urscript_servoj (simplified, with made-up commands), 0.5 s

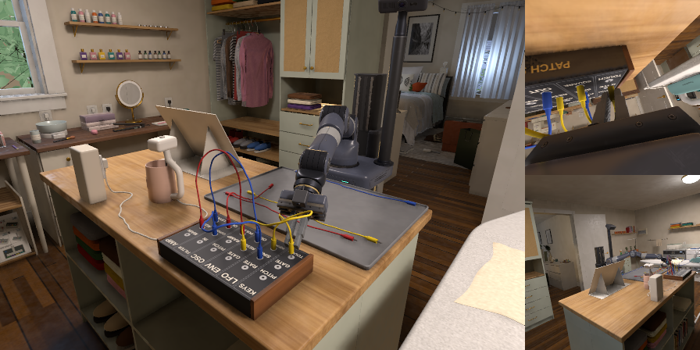R joints -22 80 14 -3 31 5, 866 322 79, 76 28 -59, -33 94 2, 11. Torso joints 459. Base. Camera 1377 697 470, -69 -63 -34, -67 74 -1
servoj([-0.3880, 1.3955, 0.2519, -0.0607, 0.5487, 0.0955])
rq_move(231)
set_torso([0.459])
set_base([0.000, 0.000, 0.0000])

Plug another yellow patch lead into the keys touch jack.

servoj([-0.3885, 1.4172, 0.2458, -0.0665, 0.5427, 0.0982])
rq_move(255)
